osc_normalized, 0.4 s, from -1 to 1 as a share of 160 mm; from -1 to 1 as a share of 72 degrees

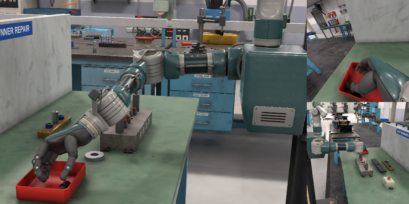R 540 334 46, -4 74 -68, 100 4 -1, 38, tips 15 20 124, 21 73 126, 4 73 125, -13 74 122, -27 75 110. Base. Camera 172 1201 450, 15 -96 -24, -99 -16 2

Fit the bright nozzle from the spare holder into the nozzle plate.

[0.001, 0.003, 0.161, 0.000, 0.000, 0.000, 0.20, 0.000, 0.000, 0.000, 0.000, 0.000, 0.000, 0.000, 0.000, 0.000, 0.000, 0.000, 0.000, 0.000, 0.000, 0.000, 0.000, 0.000, 0.000]
